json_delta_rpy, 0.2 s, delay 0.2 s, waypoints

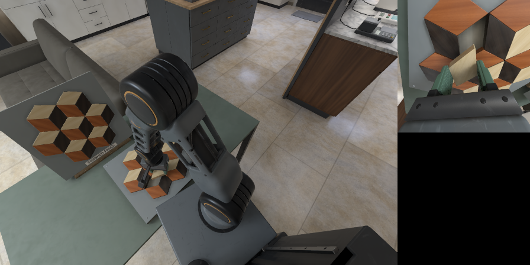R 334 121 915, 0 0 -100, 63 78 0, 51. Base. Camera 1 128 1600, 48 -31 -82, -54 -84 0

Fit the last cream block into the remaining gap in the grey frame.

{"arm": {"position": {"x": -16.4, "y": 41.3, "z": -10.0}, "rotation": {"roll": 0.4, "pitch": 0.6, "yaw": -7.1}, "grip": 0.51}, "base": {"forward": 0.1, "left": 0.0, "turn_left": 0.0}}
